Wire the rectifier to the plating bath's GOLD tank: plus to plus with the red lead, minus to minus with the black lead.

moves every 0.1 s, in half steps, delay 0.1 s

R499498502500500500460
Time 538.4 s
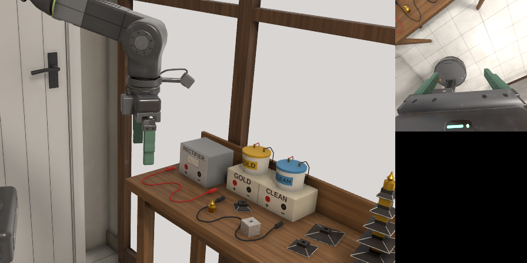C519 R477594493500600500529500404110e396498516

R498504516501498498460
R499514539500496497460
R499524564501494496460
R503534587502494494460
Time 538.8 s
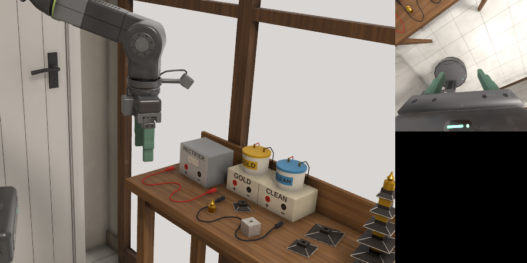C519 R478597501502600500531500405070e395498518

R503538597502492494460
R502540601502490494460
R502540601505492494481
R502538601505492494500
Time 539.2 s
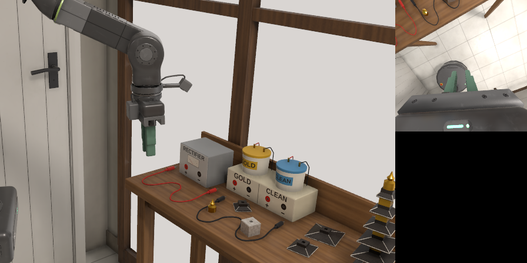C519 R479606522506600502537500407019e397498524

R502538601503490492500
R502540601503490492500
R502540601505492494500
R502538601505492494500
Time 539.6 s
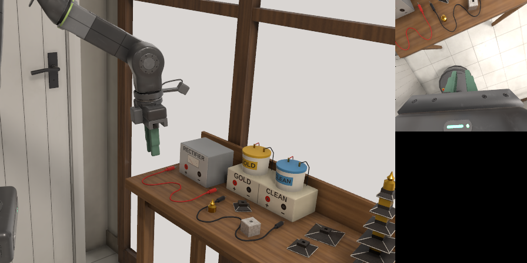C519 R479615545511599505543499410019e401500531

R502538601505490494500
R502540601505490494500
R502540601505492494500
R503538600505492494500
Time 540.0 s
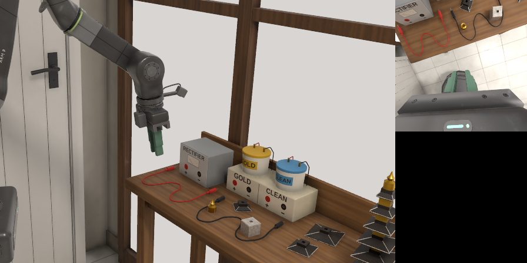C519 R480624567515599508549500413019e406504542

R503538600505490494500
R502538601505490494500
R502538601505492494500
R503538600505492494500
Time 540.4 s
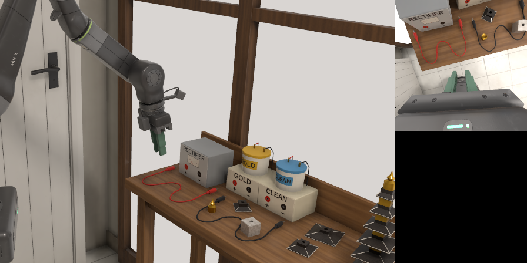C519 R481633590518598511555499417019e411510555

R503538600506490495500
R502538598506490495500
R502538598505492494500
R500538600505492494500
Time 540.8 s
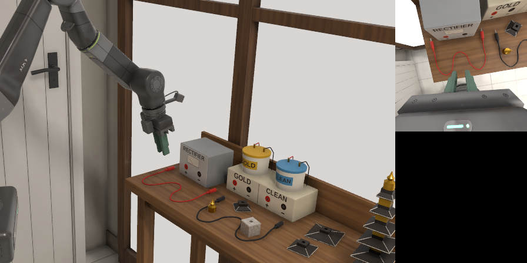C519 R482642612522596516561500420019e415518569

R502538601508490493500
R502538598506490495500
R502534588505492494500
R501528576504494495500
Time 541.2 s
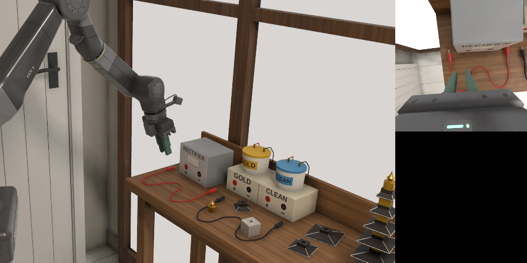C519 R482650634525595521566499425019e417529582

R502518551504496498500
R501508526504496498500
R500502510
hold
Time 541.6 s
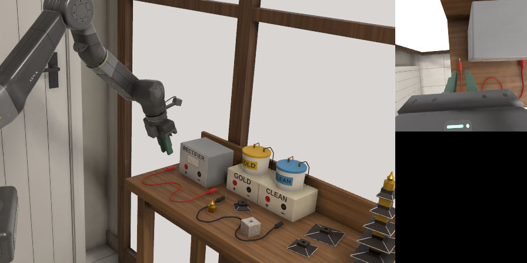C519 R483653642525594523568500427019e417533586

hold
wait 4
R498496496
hold
R498496496
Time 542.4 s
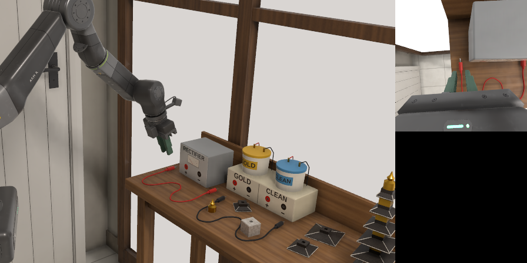C519 R482653642525594523568500427019e417533586

hold
hold
R500502500
R504522505500502500500
R508544509
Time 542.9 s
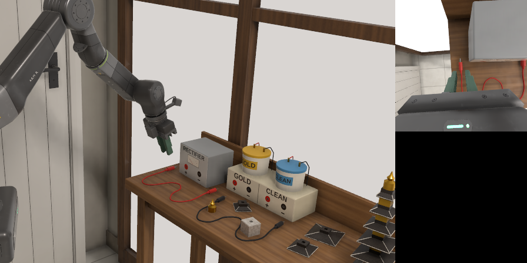C519 R483655643525594523567500426019e418535587

R510556510500502500500
R510554507500502500500
R508546506
R505536504
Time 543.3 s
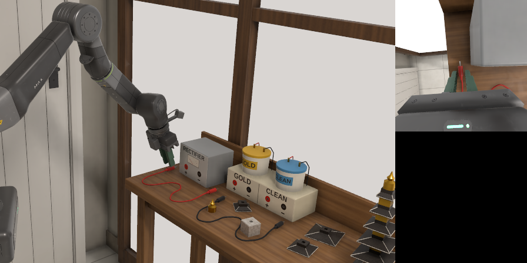C519 R485667645525594522567500425019e422544592

R502520501
hold
hold
R500496497500500500481
hold
